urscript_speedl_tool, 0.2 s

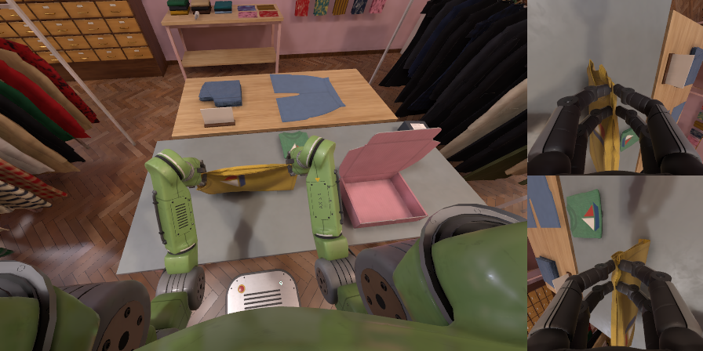R 119 552 426, -7 85 52, 11 53 -84, 1, tips 18 -5 147, 18 12 146, -18 8 146, -18 -8 147. L -245 552 379, -7 85 53, -11 -53 84, 1, tips 19 3 147, 18 -13 146, -18 -10 147, -18 7 147. Base. Camera 774, 0 83 56, 100 0 0

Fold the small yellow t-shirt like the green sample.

speedl(in_tool([-0.001, 0.034, 0.010, 0.00, 0.00, 0.00]), a=5) # right
rq_move(255) # right
set_thumb([0.000, 0.000, 0.000]) # right
set_index([0.000, 0.000, 0.000]) # right
set_middle([0.000, 0.000, 0.000]) # right
set_ring([0.000, 0.000, 0.000]) # right
speedl(in_tool([-0.001, -0.037, 0.010, 0.00, 0.00, 0.00]), a=5) # left
rq_move(255) # left
set_thumb([0.000, 0.000, 0.000]) # left
set_index([0.000, 0.000, 0.000]) # left
set_middle([0.000, 0.000, 0.000]) # left
set_ring([0.000, 0.000, 0.000]) # left
set_base([0.000, 0.000, 0.00])
